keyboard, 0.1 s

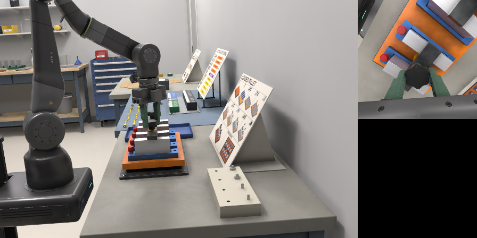R -109 299 1245, 0 100 0, 72 0 70, 41. Base. Camera 454, -1 23 97, 100 6 0

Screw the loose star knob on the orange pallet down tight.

> e11 x11
